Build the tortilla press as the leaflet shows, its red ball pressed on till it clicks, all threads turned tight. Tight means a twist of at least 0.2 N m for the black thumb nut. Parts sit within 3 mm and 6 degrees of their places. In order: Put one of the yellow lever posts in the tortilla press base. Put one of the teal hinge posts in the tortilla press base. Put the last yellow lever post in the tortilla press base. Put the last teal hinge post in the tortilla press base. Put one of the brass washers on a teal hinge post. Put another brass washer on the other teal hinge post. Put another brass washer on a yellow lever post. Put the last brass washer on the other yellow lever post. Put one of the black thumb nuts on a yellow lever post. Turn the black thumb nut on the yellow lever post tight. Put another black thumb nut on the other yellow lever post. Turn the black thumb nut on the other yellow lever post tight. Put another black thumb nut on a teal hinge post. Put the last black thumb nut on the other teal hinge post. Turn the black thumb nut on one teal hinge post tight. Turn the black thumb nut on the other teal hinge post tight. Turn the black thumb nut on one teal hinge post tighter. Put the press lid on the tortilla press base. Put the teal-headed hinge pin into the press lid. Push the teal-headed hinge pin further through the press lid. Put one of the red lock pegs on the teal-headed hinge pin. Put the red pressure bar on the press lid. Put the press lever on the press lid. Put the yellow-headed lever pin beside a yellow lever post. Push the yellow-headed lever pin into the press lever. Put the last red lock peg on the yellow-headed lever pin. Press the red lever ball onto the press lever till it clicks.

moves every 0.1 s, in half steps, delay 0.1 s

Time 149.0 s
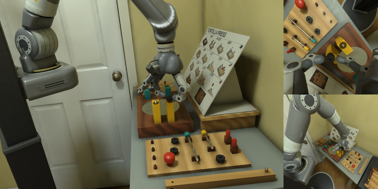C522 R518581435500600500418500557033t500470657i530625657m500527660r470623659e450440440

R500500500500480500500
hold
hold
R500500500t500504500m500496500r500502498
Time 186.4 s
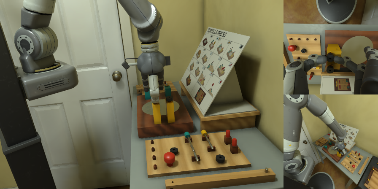C522 R504579435500600500511500599018t500477657i530607670m500519659r470609669e443434450

R502502498500612500500e511504533
R502502496500614500500r500496502
R500502496500616500500r500495503
R500502496500616502500
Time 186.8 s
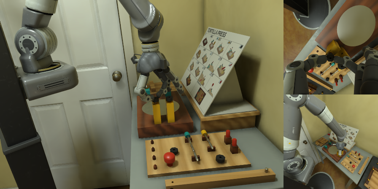C522 R505579435500600500588500547018t500477657i530604672m500519659r470607670e446435458

R500502496500614502500
R500502496500614500500
R498502496500614500500
R498502498500614500500t500502499i500498501m500496499r500498501
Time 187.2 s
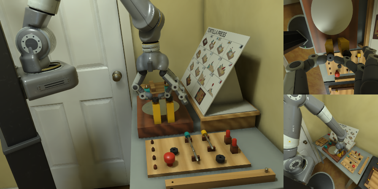C522 R505579435500600500596500472018t500477657i530604672m500519659r470604672e447435463

R498502498500614500500i500496502r500496502
R498502498498614500500t500503499i500497502
R498502500498614502500i500496502m500496499r500496502
R498502500500614500500i500496502r500496502
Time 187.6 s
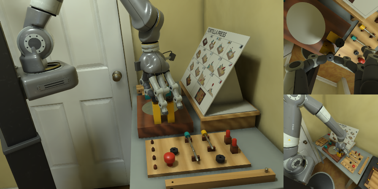C522 R505579435500600500540500408018t500477657i530601673m500518659r470601673e449437471

R498502500500614500500i500495502r500496502
R498502500500614500500e517526557
R500502500500614500500
R500502500500612500500i500498501m500496499r500498501
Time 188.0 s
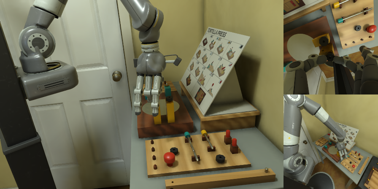C522 R504579435500600501445500416018t500477657i530596675m500518659r470597675e453443485

R500502500500614502500
R500502500498614502500
R500502500498612500500
R500502498500578500500
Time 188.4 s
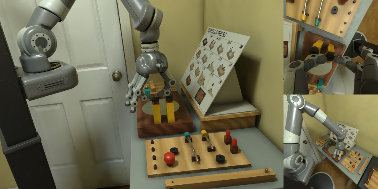C522 R504579435500600500403500478018t500477657i530595676m500518659r470596676e456450496

R500502498500532500500
hold
hold
R500500498t500503499m500497499
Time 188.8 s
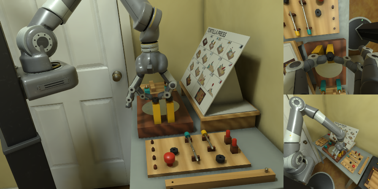C522 R504579435500600500401500513018t500477657i530595676m500518659r470595676e457454502

Rt500501500m500499500
R500498498t500499500m500501500
R500498498500492500500t500497500m500503500
R500498498500454500500
R500500500500412500500t500498500i500513494m500504500r500512494
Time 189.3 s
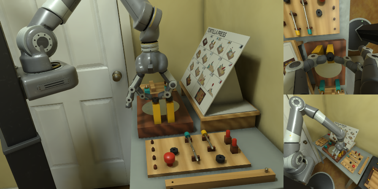C522 R504579435500600500400500498022t500475657i530594676m500520659r470595676e457452499

R500500498500394500500i500520489r500518489
R500498498500390500500i500519489r500523486
R500498500500390500500i500514490r500516489
R500500500500392500500i500512491r500512491
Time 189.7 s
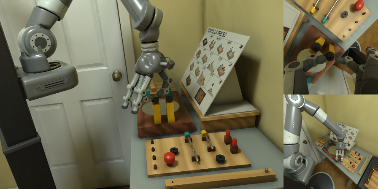C522 R505579434500600500427500432025t500475657i530613666m500523660r470616664e454445490

R502500500500392500500i500509492m500500501r500505495
R502500500500392500500
R500500500500392500500i500503497r500504496
R500500500502394502500r500503497
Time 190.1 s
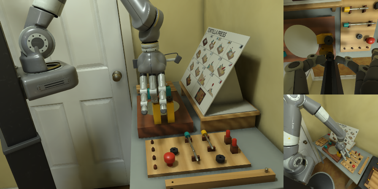C522 R505579435500600500502500400025t500474657i530623658m500523660r470619662e451439478

R500498500502394502500r500503497
R502500500500392500500
R500500502500392498500r500503497
R498500502500392500500r500507494
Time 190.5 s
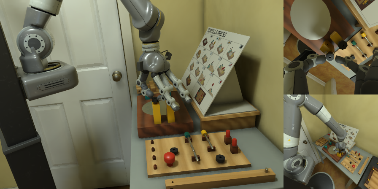C522 R505579435500600500582500442025t500474657i530624657m500523660r470617663e448436467

R500498500500392500500
R502500500500392500500
R500500500500394500500
R500500500500394500500
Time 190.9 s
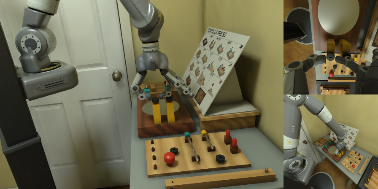C522 R505579435500600500598500522025t500474657i530624657m500523660r470624657e446435460

R498500500500392502500
R498500500500392502500
R500500502502392500500
R500500500502392500500
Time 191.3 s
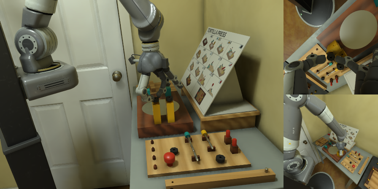C522 R505579435500600500558500582025t500474657i530624657m500523660r470625657e445434455

R498500500500392500500
R498500500500392500500
R500500500500394500500
R500500500500394500500
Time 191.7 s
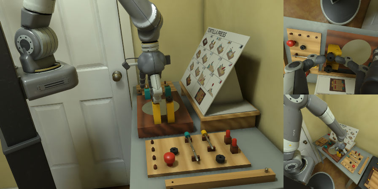C522 R505579435500600500468500595025t500474657i530624657m500523660r470625657e443434447

R500500500500392500500
R498500500502400500500
R498500500502438500500
R500500500500480500500
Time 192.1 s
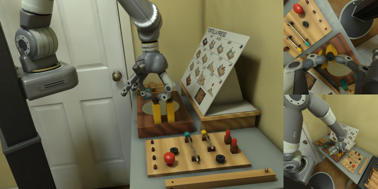C522 R504579435500600501415500553025t500474657i530624657m500523660r470625657e441434442

hold
hold
Rt500504501m500495500
R500502498t500505501
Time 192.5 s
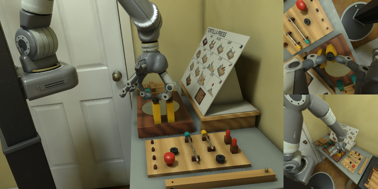C522 R505579435500600500415500552025t500474657i530624657m500523660r470625657e441434442

R500504500t500505500m500494499
Rt500504500m500499500
R500502500500504500500t500500499i500499501m500496498r500499500
R500502500500508500500t500502498i500495504m500494497r500496503
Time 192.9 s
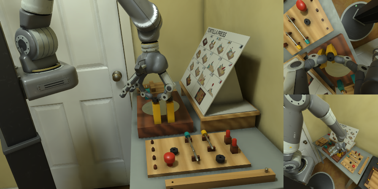C522 R505579435500600500415500553019t500477659i530624657m500520661r470625657e442434442

R500504500500518500500i500493506r500493506
R500502500500534500500i500492506m500494498r500495504
R500502500500564500500i500492506r500497502
R500502500500594500500i500492506r500498501
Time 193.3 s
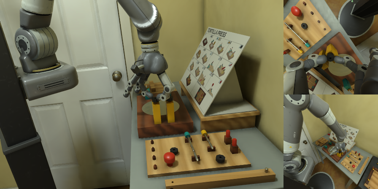C522 R504579435500600500428500569019t500477658i530617663m500520660r470614666e442434443

R502502500500608500500i500493505
R502502500500610502500i500493505
R502502498500610502500i500492505r500504497
R502502498500608500500
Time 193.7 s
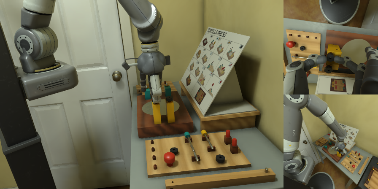C522 R504579435500600500501500600019t500477658i530609669m500520660r470608670e443434449

R502502498498610500500
R502502498498614500500
R502502496500616500500e509504535
R502502496500614500500
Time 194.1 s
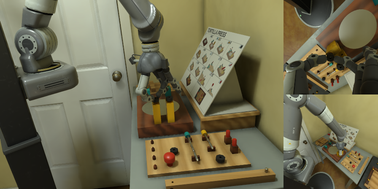C522 R505579435500600500583500556018t500477657i530604672m500519660r470608670e445434457

R500502496500614500500t500503499i500499501
R498500496500614500500t500502499
R498500498500614500500i500499500
R498502498500616500500
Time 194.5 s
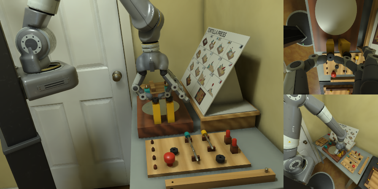C522 R505579435500600500596500473017t500478658i530603672m500518660r470608670e447435464

R498502498500616500500t500503499i500499500r500504497
R498502498500614502500i500497502m500495498r500502499
R498502498500614502500i500495503r500501499
R498502498500614500500i500494503
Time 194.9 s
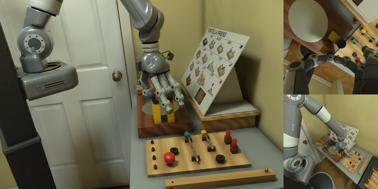C522 R505579435500600501549501413017t500477658i530601673m500518659r470608670e449437470

R498502500498612500500
R498502500498612500500i500497501r500496502
R500502500498614500500i500498501r500494504
R500502498500614500500
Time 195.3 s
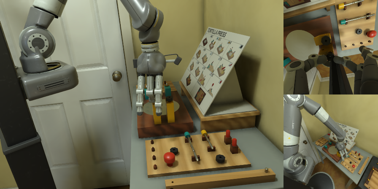C522 R504579435500600500455500411017t500477658i530596676m500518659r470606671e452442482

R500502498500614500500r500495503
R500502498500614500500t500503498r500499500
R500502498500614500500
R500500498498612502500m500496499r500499500
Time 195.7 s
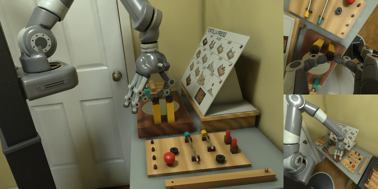C522 R504579435500600501402501478017t500477658i530595676m500518659r470602673e455449495

R500500498498578502500r500496502
R500502498500532500500t500505498m500495499
R500502498t500504498r500496502
hold
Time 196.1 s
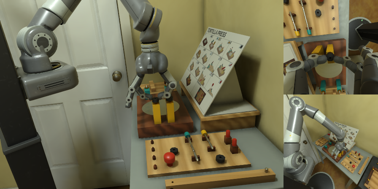C522 R504579435500600500401500514017t500477658i530595676m500518660r470599675e457454501

hold
Rt500502499m500498499r500500499
R500500498t500499500m500501500r500501499
R500498498t500498500m500502500
R500498500500498500500t500496500m500503500
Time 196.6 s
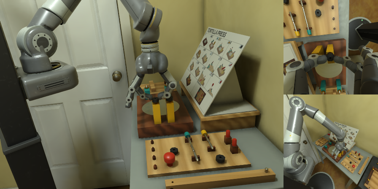C522 R504579435500600500401500513018t500477658i530595676m500518660r470598675e457454501

R500498502500466500500t500497500i500510495m500504500r500509496
R500500500500420500500i500519490r500515492
R500500498500396500500i500520488r500516490
R500500498500392500500i500515489m500501500r500514490
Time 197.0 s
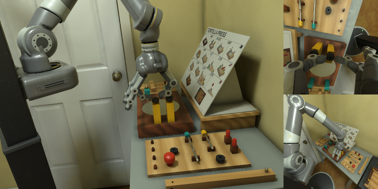C522 R504579435500600500403500474024t500474657i530609670m500522660r470609669e456450497

R500498500500392500500i500511491m500501500r500511491
R500498500500392500500t500501500i500512490r500509492
R500500500500392500500r500506495
R502500500500392500500i500505496
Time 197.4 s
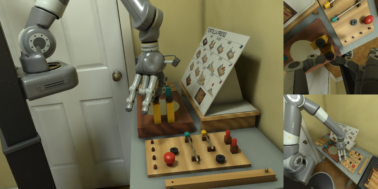C522 R504579435500600500465500406025t500475657i530623659m500523660r470623658e451441481

R502500500502394500500i500502498
R500500500502392500500
R500498500500392500500
R500498500500392500500
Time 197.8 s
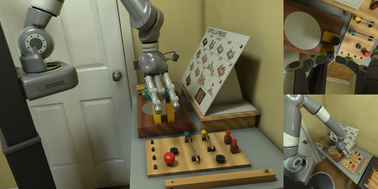C522 R505579435500600500546500411025t500475657i530625657m500523660r470625657e449437471

R500500502500392500500
R500500500500394500500
R500500500500394500500
R500500500500392500500
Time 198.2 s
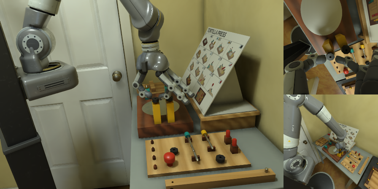C522 R505579435500600500593500464025t500475657i530625657m500523660r470624657e447436465

R500500502500392502500
R500500500500392502500
R500500500500392500500
R498500500502392500500
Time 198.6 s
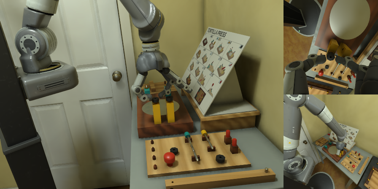C522 R505579435500600500584500555025t500475657i530625657m500523660r470624657e445434457

R498500500502392500500
R500500500500394500500
R500500500500394500500
R498500502500392500500
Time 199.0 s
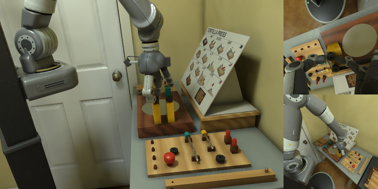C522 R505579435500600500515500599025t500475657i530625657m500523660r470624657e443434451

R498500500500392500500
R500500500500392500500
R500500500500392500500
R500500498500394500500
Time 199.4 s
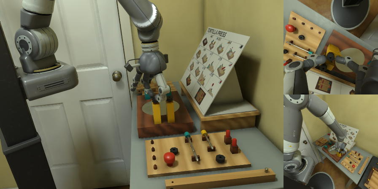C522 R505579435500600500445500583025t500475657i530625657m500523660r470624657e442434446

R498500500502426500500
R500500500502470500500
R500500500
hold
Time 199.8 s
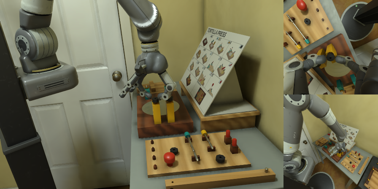C522 R505579435500600500414500551025t500475657i530625657m500523660r470624657e441434442

Rt500501501m500498500
Rt500504501m500495500
R500502500
Rt500504500m500495500
R500502500t500499500m500499500
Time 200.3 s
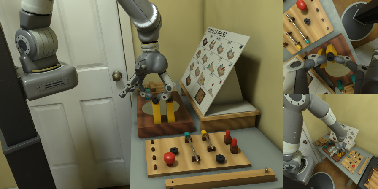C522 R505579435500600500414500552019t500477658i530625657m500520660r470624657e441434442

R500504500498504500500t500501498i500498502m500497498r500499501
R500504500498508500500t500503498i500493506m500494497r500495504
R500502500500516500500t500503498r500492506
R500502500500526500500i500493506r500492506
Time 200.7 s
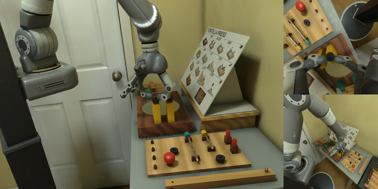C522 R504579435500600500418500557019t500477658i530620661m500519660r470620661e442434443

R500502500500554500500i500492506r500492506
R502502500500588500500i500492506r500492505
R502502500500606500500i500492506r500492505e511500531
R502500500500610500500i500492505r500492505
